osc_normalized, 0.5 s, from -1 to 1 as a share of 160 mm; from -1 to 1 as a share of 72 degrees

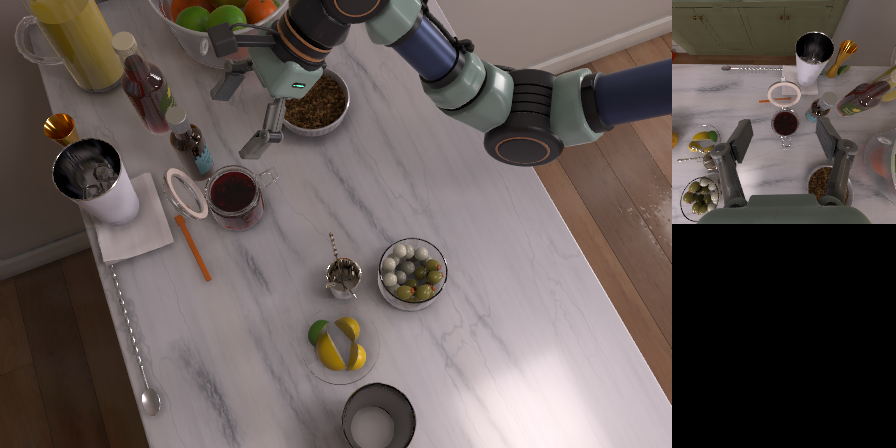R 556 -261 233, 67 4 -74, 6 -100 0, 80. Base. Camera 591 149 912, -13 -33 -93, -92 38 0

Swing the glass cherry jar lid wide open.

done
